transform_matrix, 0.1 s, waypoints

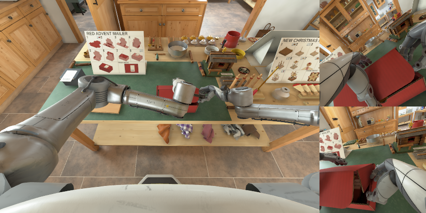R 601 -233 852, 1 71 -70, 98 -14 -13, 40, tips 14 24 133, 25 80 135, 6 80 135, -11 82 132. L 598 -112 885, 19 0 -98, -98 0 -19, 104, tips 8 18 128, 25 -121 130, 7 -122 131, -11 -121 127. Base. Head 0 54. Camera 124 -1 1428, 58 0 -81, 0 -100 0
right matrix: 0.193 0.981 0.013 0.601 0.685 -0.145 0.714 -0.233 0.702 -0.129 -0.700 0.852; gripper: 0.040; thumb: 0.014 0.024 0.133; index: 0.025 0.080 0.135; middle: 0.006 0.080 0.135; ring: -0.011 0.082 0.132
left matrix: 0.001 -0.982 0.189 0.598 -1.000 -0.001 0.003 -0.112 -0.003 -0.189 -0.982 0.885; gripper: 0.104; thumb: 0.008 0.018 0.128; index: 0.025 -0.121 0.130; middle: 0.007 -0.122 0.131; ring: -0.011 -0.121 0.127
base: 0.000 0.000 0.000
head: 0.000 0.949

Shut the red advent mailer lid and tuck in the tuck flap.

right matrix: 0.182 0.983 0.024 0.601 0.691 -0.146 0.708 -0.233 0.699 -0.112 -0.706 0.840; gripper: 0.044; thumb: 0.013 0.022 0.134; index: 0.025 0.081 0.135; middle: 0.006 0.081 0.135; ring: -0.011 0.084 0.132
left matrix: 0.001 -0.975 0.222 0.606 -1.000 0.000 0.004 -0.113 -0.004 -0.222 -0.975 0.882; thumb: 0.008 0.017 0.129; index: 0.025 -0.121 0.129; middle: 0.007 -0.122 0.130; ring: -0.011 -0.122 0.126
